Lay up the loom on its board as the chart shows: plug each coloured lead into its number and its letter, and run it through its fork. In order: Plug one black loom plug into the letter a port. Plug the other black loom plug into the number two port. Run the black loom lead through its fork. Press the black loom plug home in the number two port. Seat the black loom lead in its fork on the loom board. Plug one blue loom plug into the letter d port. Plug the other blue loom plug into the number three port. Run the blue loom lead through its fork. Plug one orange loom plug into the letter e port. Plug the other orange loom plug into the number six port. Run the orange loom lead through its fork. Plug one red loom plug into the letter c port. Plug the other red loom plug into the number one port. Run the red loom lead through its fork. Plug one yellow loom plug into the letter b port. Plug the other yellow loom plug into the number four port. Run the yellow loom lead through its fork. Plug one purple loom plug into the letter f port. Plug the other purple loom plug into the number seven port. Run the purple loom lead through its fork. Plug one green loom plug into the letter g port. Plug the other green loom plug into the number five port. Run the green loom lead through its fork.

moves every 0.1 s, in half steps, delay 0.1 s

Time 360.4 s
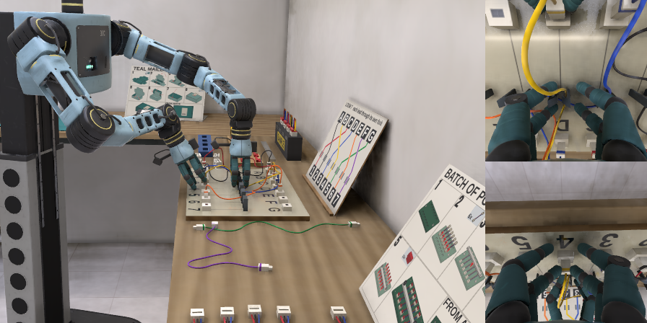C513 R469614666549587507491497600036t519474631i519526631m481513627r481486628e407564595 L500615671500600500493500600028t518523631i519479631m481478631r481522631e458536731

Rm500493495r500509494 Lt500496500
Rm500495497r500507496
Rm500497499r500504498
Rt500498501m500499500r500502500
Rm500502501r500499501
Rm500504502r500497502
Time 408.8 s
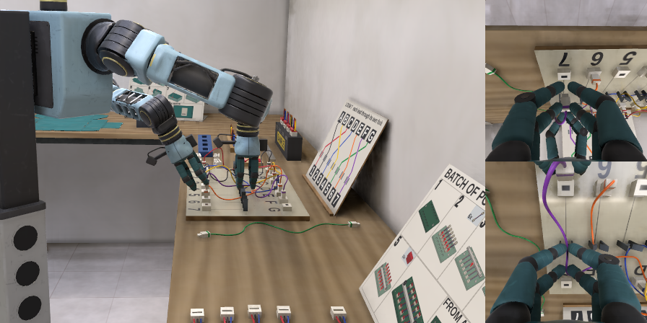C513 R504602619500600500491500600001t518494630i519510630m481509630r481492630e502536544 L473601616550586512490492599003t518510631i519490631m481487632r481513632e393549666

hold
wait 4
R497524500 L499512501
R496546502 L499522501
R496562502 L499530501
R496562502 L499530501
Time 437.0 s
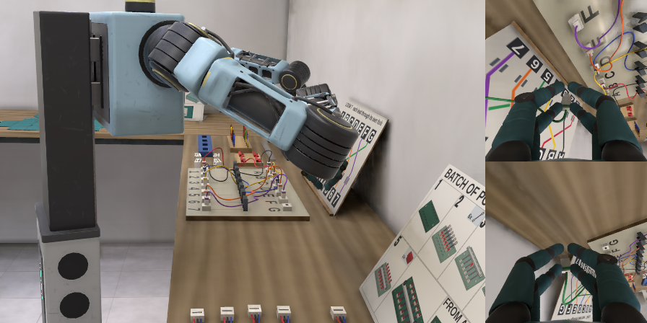C513 R550584568522587544411500546004t518490631i519510631m481513632r481487632e531542468 L544582652517593533411500546003t518510631i519490631m481487632r481513632e465518661

B494509488
Rm500478489r500522490 L496500502 B489516479
L494500503 B485523471
Rm500477489r500523489 B481529463
Rm500477489r500524489 B478535456
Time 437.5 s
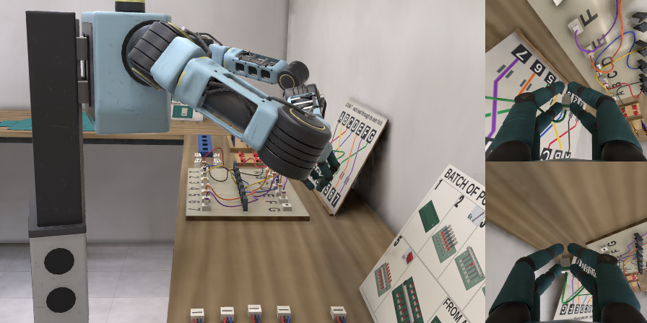C513 R544584565526587542415500552004t518490631i519510631m481513632r481487632e520542467 L544581649520593532415500552003t518510631i519490631m481487632r481513632e465518664

Rm500476488r500524488 B475540449
Rr500525488 B472545443
B469549438
Rm500475487r500526487 B467553434
Rm500474487 B466556430
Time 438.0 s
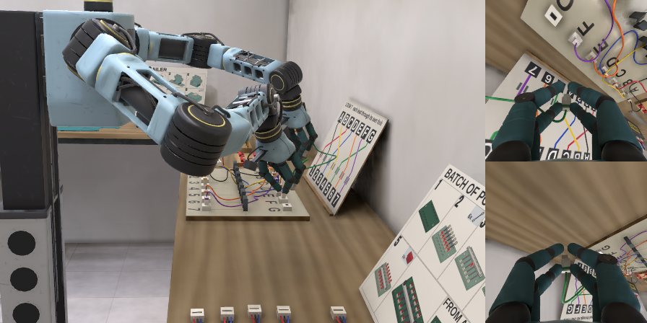C513 R524584559534587536428500569004t518490631i519510631m481513632r481487632e482542468 L542582641526593527428500569003t518510631i519490631m481487632r481513632e468518672

Rr500527486 B465559427
B464560425
R499500501m500473486r500528486 B464560424
Rr500529485 B464560425
Rm500472485 B465559426
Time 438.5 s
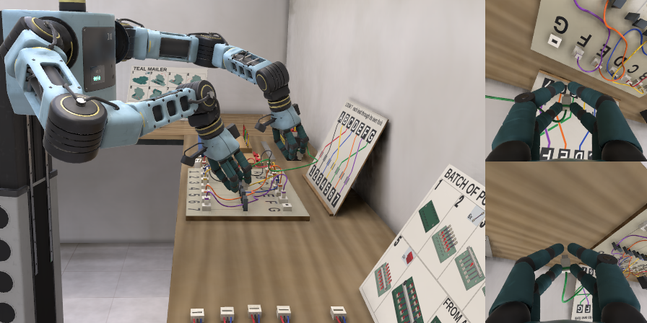C513 R496583558542587525450500587004t518490631i519510631m481513632r481487632e431542482 L536582632533593519450500587003t518510631i519490631m481487632r481513632e474518682

B466557428
Rm500471484r500530484 B467555432
B468551436
Rm500470484r500531483 B471547441
B474542447
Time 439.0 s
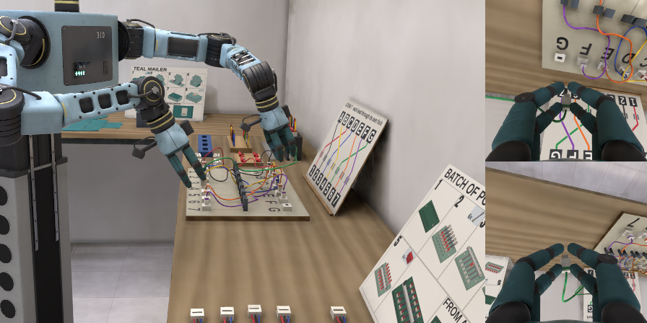C513 R471583565547587513474500597004t518490631i519510631m481513632r481487632e388542509 L529582625536593510474500597003t518510631i519490631m481487632r481513632e482518690

Rm500469483 B477537453
Rr500532482 B480531460
Rm500469482 B483525468
Rm500468482r500533481 B487519476
B492512484
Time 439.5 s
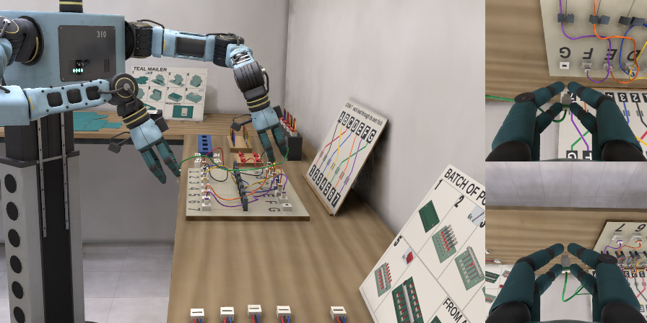C513 R458583571549587505489500599004t518490631i519510631m481513632r481487632e365542531 L524582622537593504490500599003t518510631i519490631m481487632r481513632e488518693

Rm500467481 B497505493
Rr500534480
Rm500467480
Rm500466480r500535479
hold
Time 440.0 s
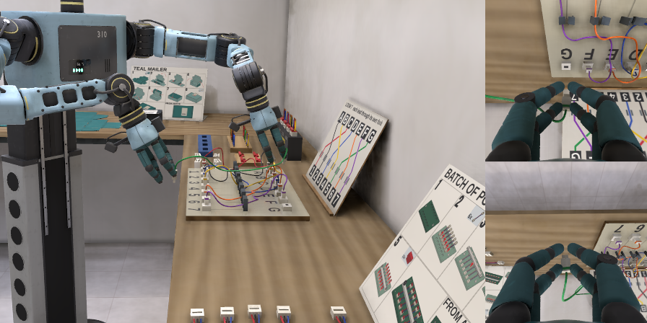C513 R456584572549587504491500600004t518490631i519510631m481513632r481487632e362542535 L524582621538593503492500600003t518510631i519490631m481487632r481513632e489518694

Rm500465479
Rr500536478
Rm500465478
Rm500464478
Rr500537477
Rm500463477
hold
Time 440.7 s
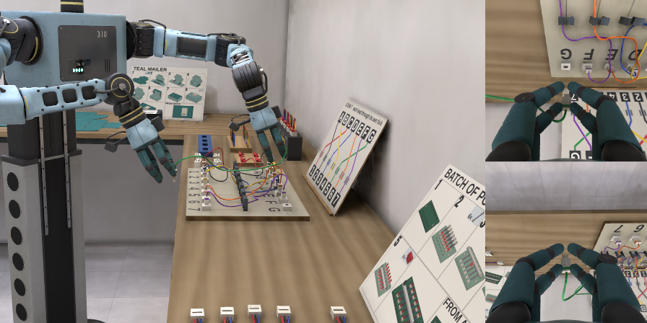C513 R456583572549587504491500600004t518490631i519510631m481513632r481487632e362542535 L524582621538593503492500600003t518510631i519490631m481487632r481513632e489518694

hold
R499508501m500463476r500537476 L501516501497500500500
R500516500 L507534501
R503528500500500497500 L514562502494500500500
R503536500 L517580502492500500500
R500536500500500497500r500537475 L517578502492500500500
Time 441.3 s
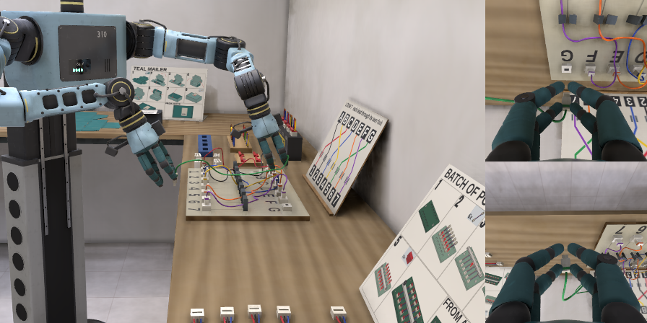C513 R457587572549587504491500600004t518490631i519510631m481513632r481487632e361542535 L526589621537593501491502600003t518510631i519490631m481487632r481513632e489520694

R500528500500500497500 L511562503493500499500
R500518500 L507536501
Rm500463475
hold
hold
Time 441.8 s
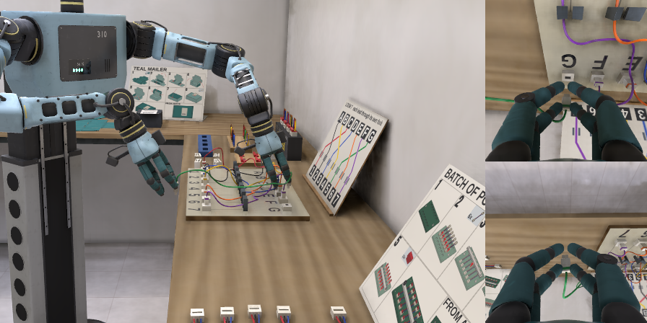C513 R457591572550586504491500600004t518490631i519510631m481513632r481487632e361544536 L528599621537593498491506599003t518510631i519490631m481487632r481513632e488526693

hold
hold
R499500501
hold
hold
R497500503
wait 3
L497518500
L497536500
L497550500
